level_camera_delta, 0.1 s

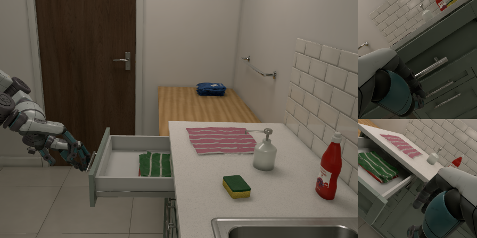R -373 512 1019, 24 97 8, 92 -25 30, 37, tips 21 29 153, 30 87 155, 5 87 155. L -397 723 1352, 47 88 3, -88 47 -6, 0, tips 21 -50 153, 30 -65 155, 6 -61 153. Base. Camera 1503, 2 33 94, 100 -5 0

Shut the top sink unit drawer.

R500500500500500500501t500500500m500500500 L526500501500500499500t501497499i500502499m500498501 B500500500
